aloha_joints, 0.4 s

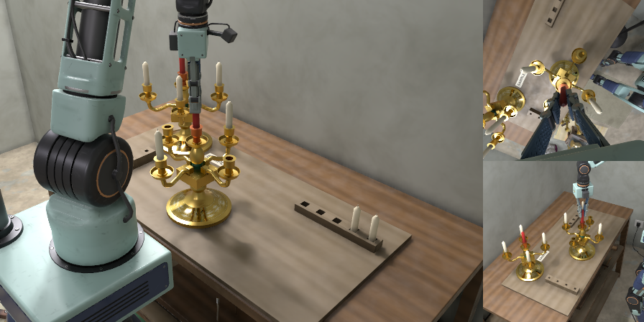R joints -18 18 13 104 -4 59 77, 433 219 1118, 0 1 -100, -70 -71 -1, 15. Torso joints 441. Base. Camera -275 -615 1613, 62 60 -51, 70 -71 1
[-0.309, 0.309, 0.221, 1.812, -0.070, 1.022, 1.336, 0.11, 0.441, 0.000, 0.000, 0.000]

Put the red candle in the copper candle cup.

[-0.310, 0.318, 0.219, 1.820, -0.071, 1.007, 1.337, 0.05, 0.441, 0.000, 0.000, 0.000]
